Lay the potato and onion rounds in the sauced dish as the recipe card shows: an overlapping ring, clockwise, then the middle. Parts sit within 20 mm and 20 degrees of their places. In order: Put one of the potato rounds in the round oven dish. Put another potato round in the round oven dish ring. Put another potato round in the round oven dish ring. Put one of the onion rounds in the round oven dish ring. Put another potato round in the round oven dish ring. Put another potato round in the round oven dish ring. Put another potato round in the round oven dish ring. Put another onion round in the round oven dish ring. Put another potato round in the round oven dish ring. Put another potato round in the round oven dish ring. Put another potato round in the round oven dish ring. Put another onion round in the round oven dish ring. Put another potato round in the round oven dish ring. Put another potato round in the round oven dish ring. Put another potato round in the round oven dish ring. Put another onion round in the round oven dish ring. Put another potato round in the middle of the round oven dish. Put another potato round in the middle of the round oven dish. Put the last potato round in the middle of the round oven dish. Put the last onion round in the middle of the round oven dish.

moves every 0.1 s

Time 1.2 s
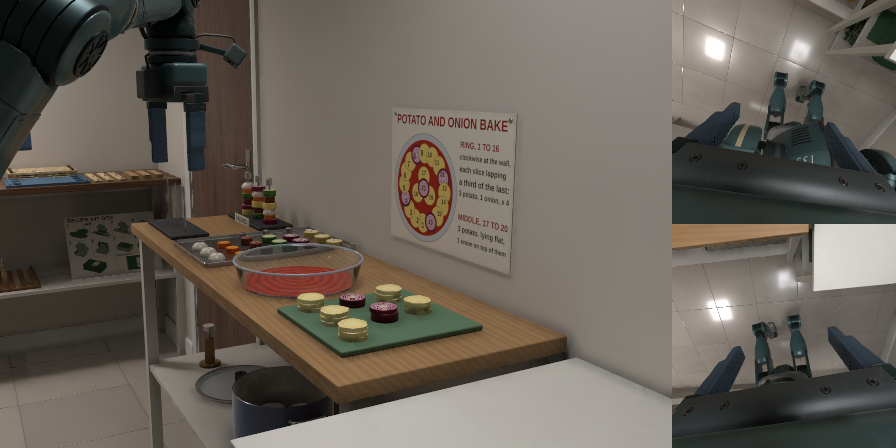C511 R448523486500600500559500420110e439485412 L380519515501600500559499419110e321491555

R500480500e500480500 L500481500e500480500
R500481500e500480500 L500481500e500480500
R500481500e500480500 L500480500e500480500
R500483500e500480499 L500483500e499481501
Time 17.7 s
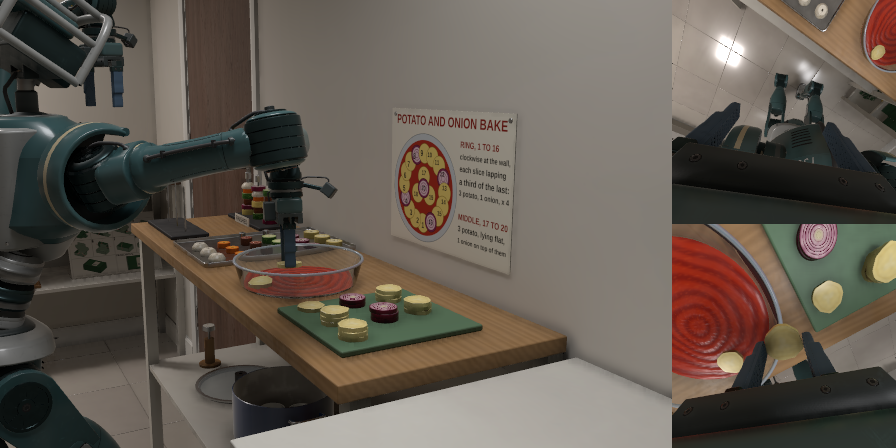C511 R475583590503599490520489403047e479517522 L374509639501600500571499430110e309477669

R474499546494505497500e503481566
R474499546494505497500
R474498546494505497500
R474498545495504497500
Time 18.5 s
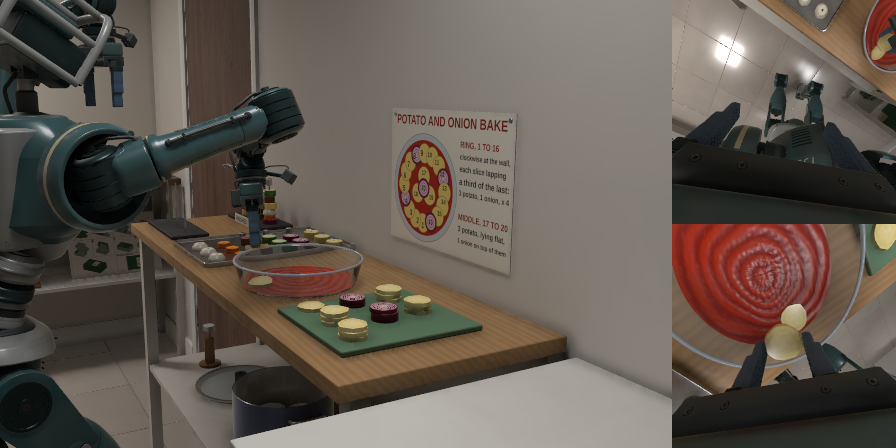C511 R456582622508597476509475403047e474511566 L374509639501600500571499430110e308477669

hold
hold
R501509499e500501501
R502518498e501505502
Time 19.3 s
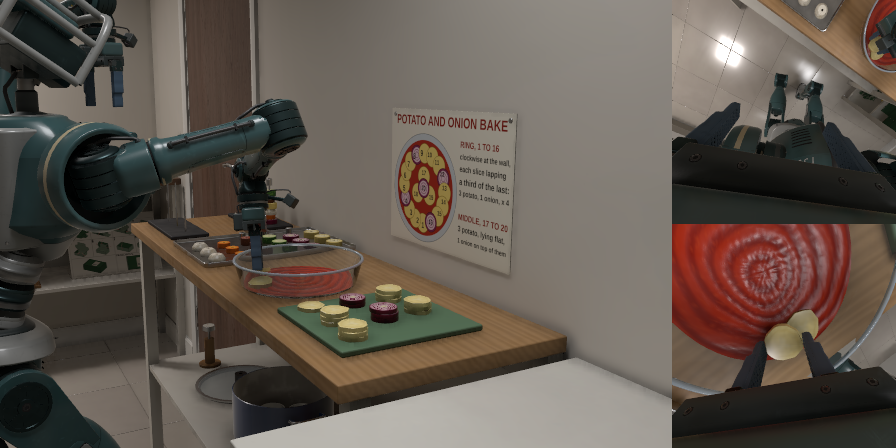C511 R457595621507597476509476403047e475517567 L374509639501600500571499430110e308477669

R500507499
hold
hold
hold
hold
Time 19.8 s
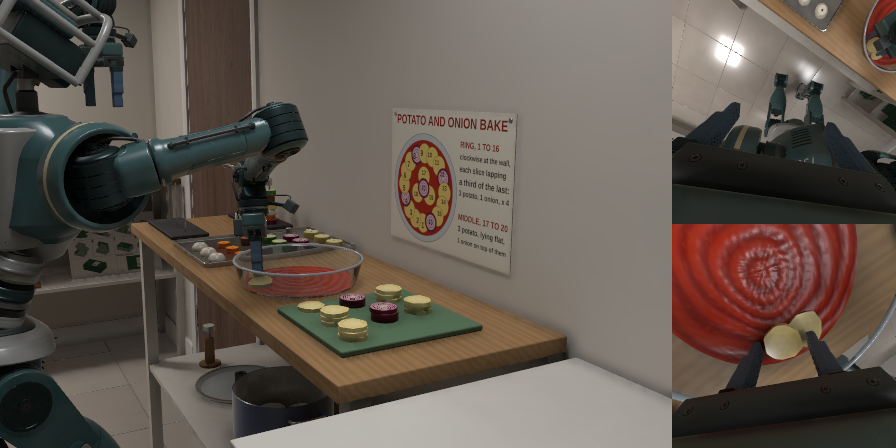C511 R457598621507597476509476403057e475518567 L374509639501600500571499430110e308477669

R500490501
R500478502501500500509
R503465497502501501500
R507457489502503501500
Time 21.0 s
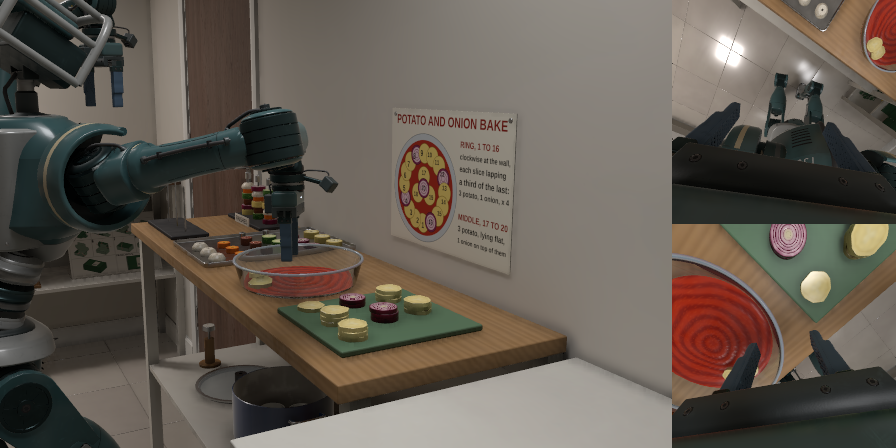C511 R479581585502600495492495400066e477518515 L374509639501600500571499430110e309478669

R523520459505505502500
R521522462504505501500
R516520470502503500500
R511515480501501500500
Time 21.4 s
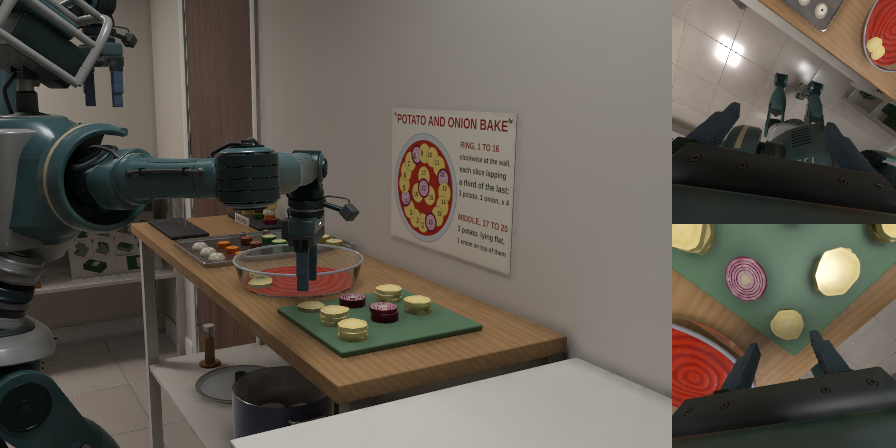C511 R487590570500600500486500401066e470529497 L374509639501600500571499430110e308478669

R505507491
R501502497
R500500500
hold
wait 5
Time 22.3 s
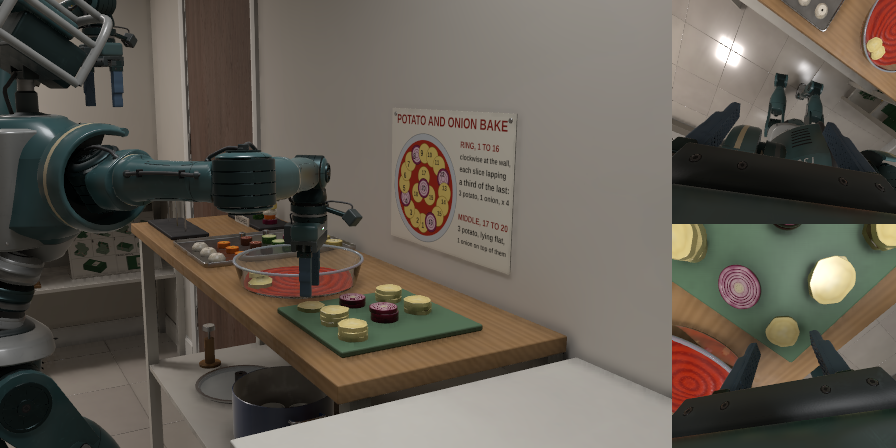C511 R488591568500600500486500401066e469531495 L374509639501600500571499430110e309478669

R500506501
R500512501
R501515501
R501515501
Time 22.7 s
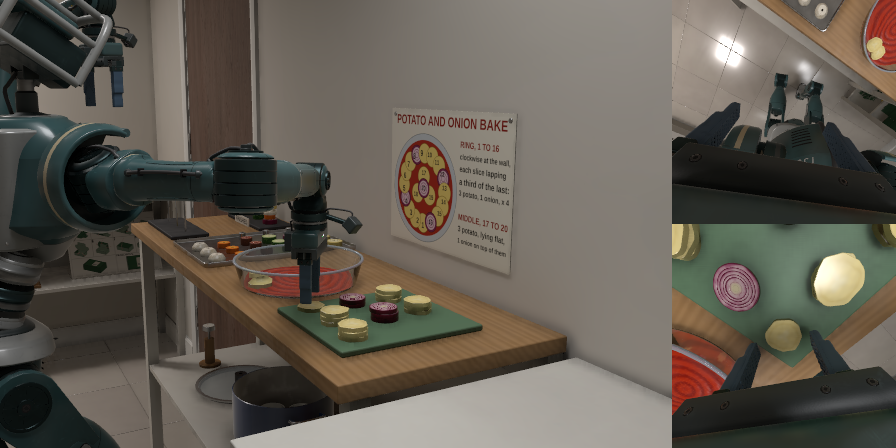C511 R488595569500600500486500401066e470531496 L374509639501600500571499430110e309478669

R501512500499500500500
R500507500
R500503500
hold
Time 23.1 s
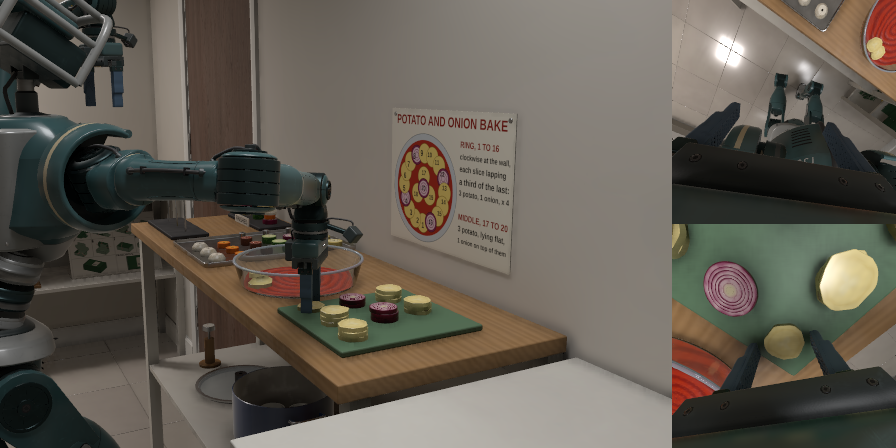C511 R488599569500600499486499401066e470531497 L374509639501600500571499430110e309478669

R500500500500500500479
hold
hold
hold
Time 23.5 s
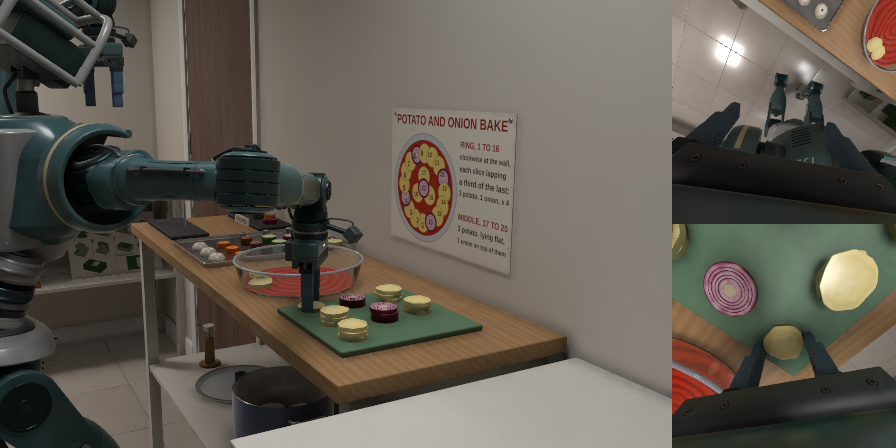C511 R488599569500600499486499401051e470531497 L374509639501600500571499430110e309478669

hold
hold
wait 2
R500490500
R499478502
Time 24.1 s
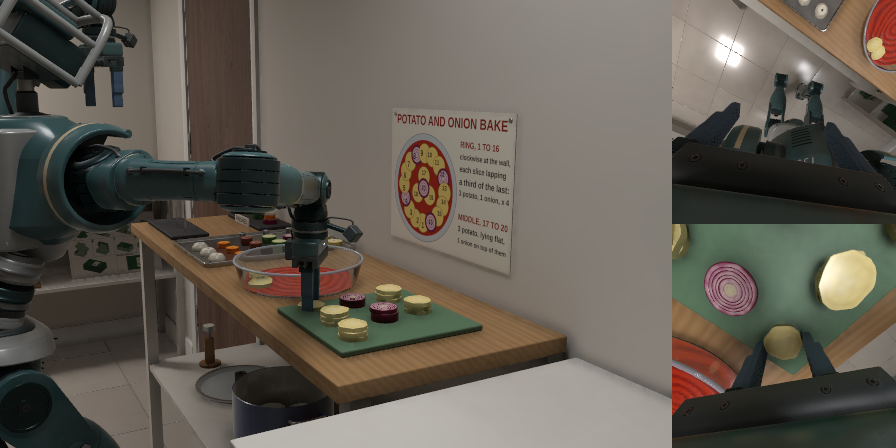C511 R488597569500600499486499401047e470531497 L374509639501600500571499430110e309478669

R495469512499501500500
R490465523498502500500
R484475535496503500500
R480489543494504500500
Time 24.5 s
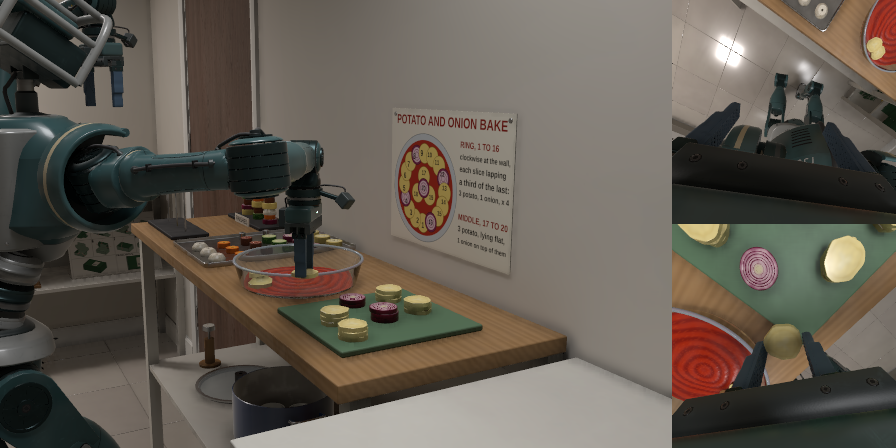C511 R485585576500600497484497401047e475525506 L374509639501600500571499430110e309478669

R479497547494504500500
R479499547495504500500e512480558
R478499546495504501500e507483559
R478499547495503500500e503488560
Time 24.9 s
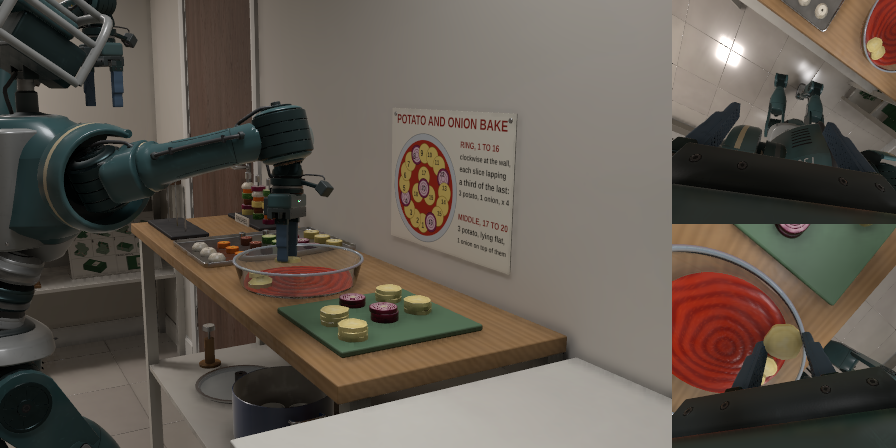C511 R475583596499599488478488403047e480516532 L374509639501600500571499430110e309478669

R479499547495503500500e498492561
R479499546495504500500e493494559
R478498547495503500500
R479498545496503500500
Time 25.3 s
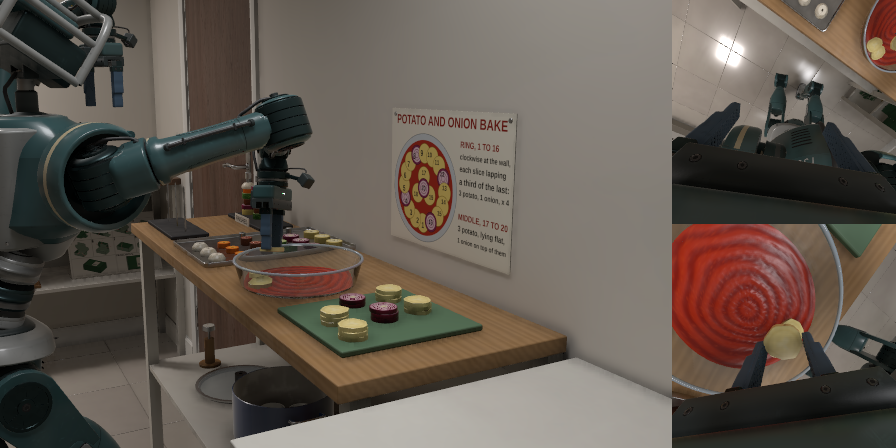C511 R464582620498598478472479406047e477514559 L374509639501600500571499430110e309477669

R484499535498502500500
R489499524
R495500512500500500500
R499500503
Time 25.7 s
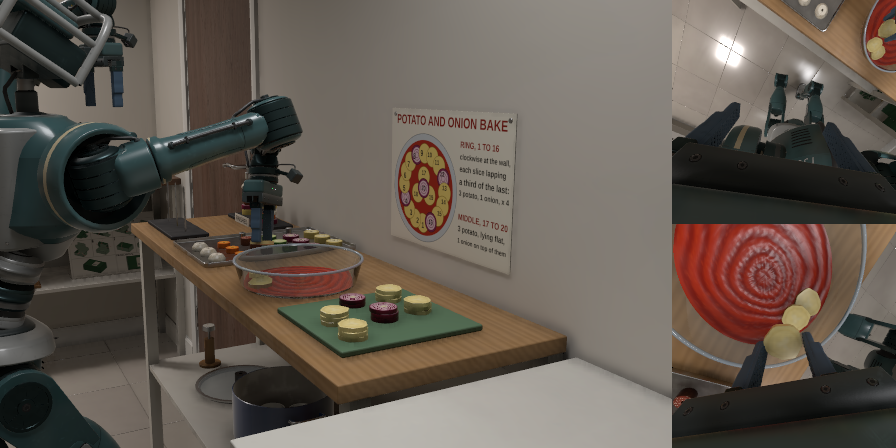C511 R458582631497597476470476408047e472515572 L374509639501600500571499430110e309477669

hold
hold
hold
R500500500
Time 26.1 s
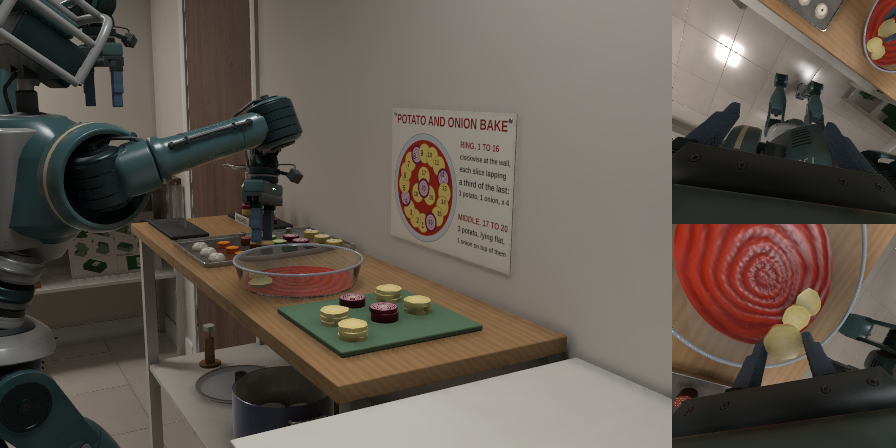C511 R458582631497597476470476407047e473515571 L374509639501600500571499430110e308477669

R500505499
R500513498
R500523497
R500532496
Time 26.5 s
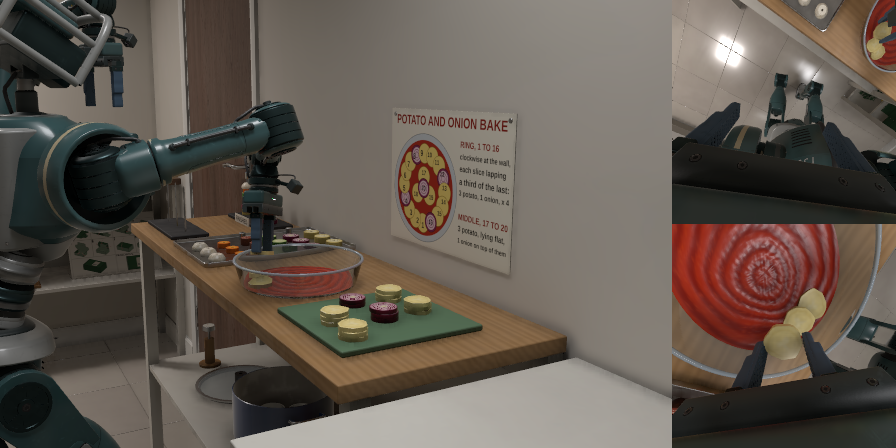C511 R458588630497597476470476407047e473517571 L374509639501600500571499430110e308477669

R500531496e501511504
R499522497e500506503
R499511499500500499510e500504502
hold
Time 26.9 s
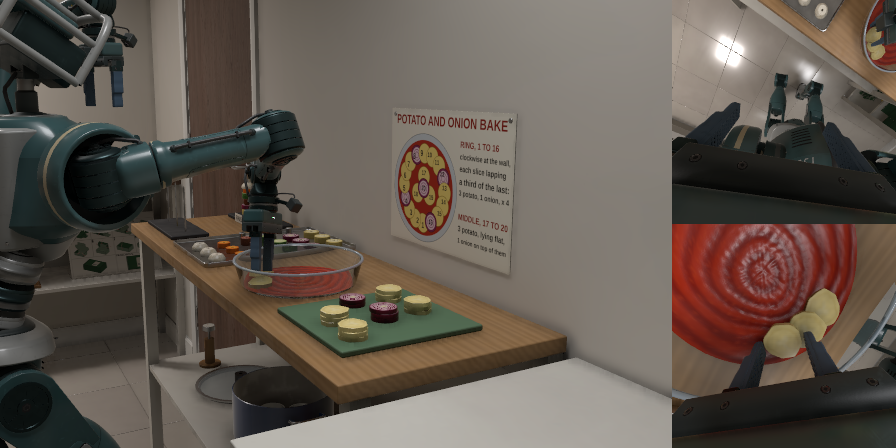C511 R458598629498597476470476408056e474521572 L374509639501600500571499430110e308477669

hold
hold
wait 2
R500491501
R502481501500500500509
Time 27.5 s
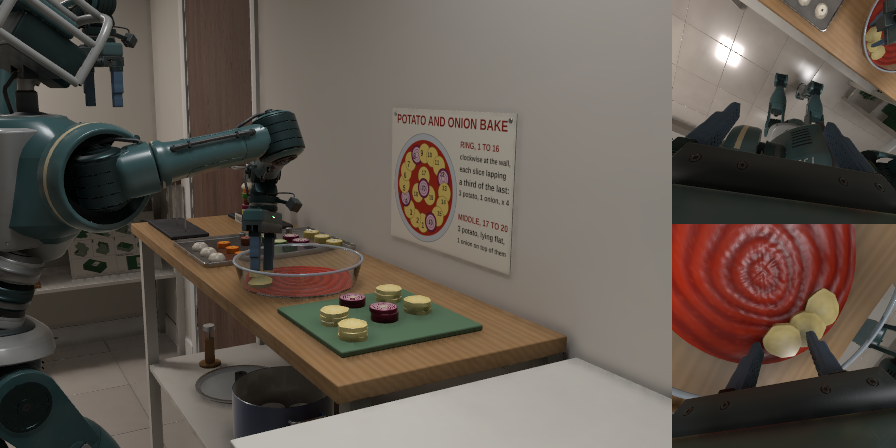C511 R458597629498597476470476408057e474520572 L374509639501600500571499430110e308477669

R508470495
R515464487502501500500
R523471476503502500500
R529482468504503499500
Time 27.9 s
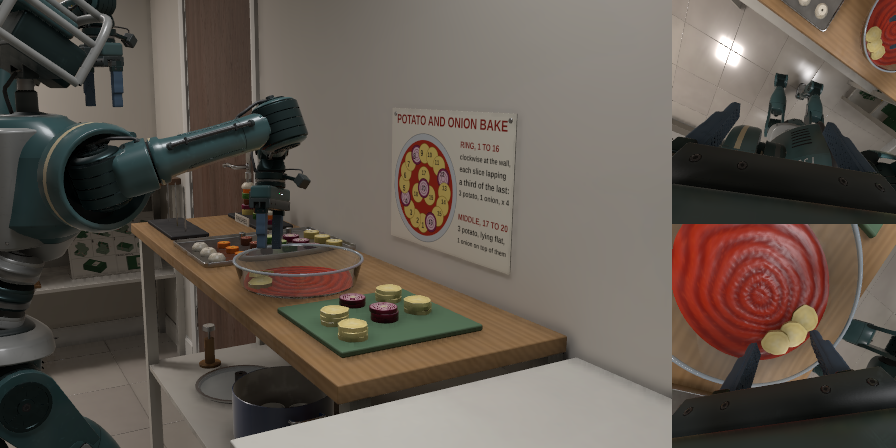C511 R463584625498598478469478407066e476514562 L374509639501600500571499430110e308477669

R532491465505503499500
R532496463505503499500e507499453
R532500462504503499500
R531502463504503499500
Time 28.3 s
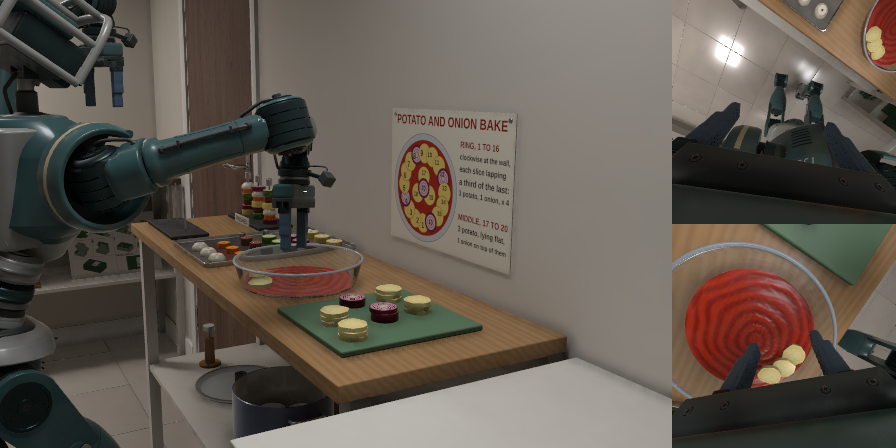C511 R479580608499599486464487408066e480514541 L374509639501600500571499430110e308478669

R531504463505503499500
R532506462505503499500
R532508463505503499500
R531510464504503500500
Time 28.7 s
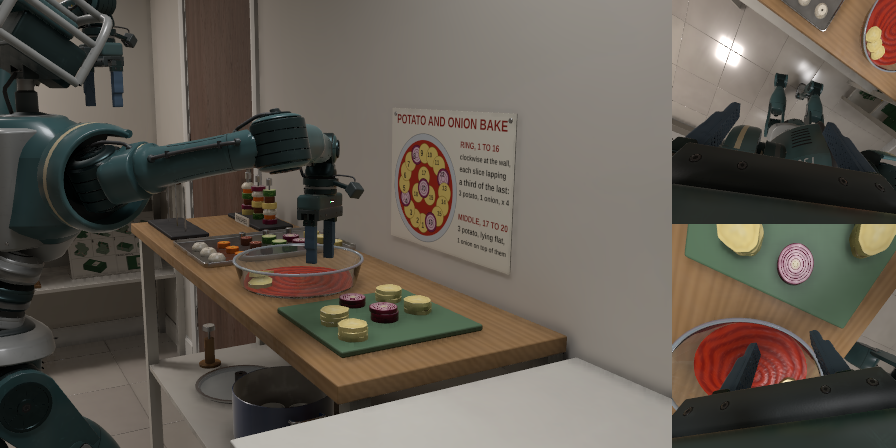C511 R492582593499600493460494409066e479520521 L374509639501600500571499430110e308478669

R530512464504503500500e492511468
R529513466503503499500
R522511474502501499500
R515509482
